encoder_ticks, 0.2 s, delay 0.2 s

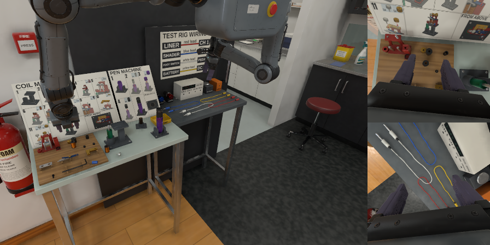R joints -10 5 -11 120 31 -99 95, 390 -218 1098, 19 8 -98, 91 -40 14, 94. L joints -39 86 -28 88 11 4 -98, 311 607 1011, 57 -5 -82, -9 -100 0, 54. Torso joints 712. Base. Camera -601 650 1523, 70 -50 -51, -56 -83 5
1932,2099,1923,3412,2401,924,3127,94,1609,3024,1734,3044,2171,2097,936,54,712,0,0,2048

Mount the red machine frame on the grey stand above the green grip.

1932,2099,1923,3412,2401,924,3127,94,1853,2881,1738,2794,1937,2203,829,54,712,0,0,2048
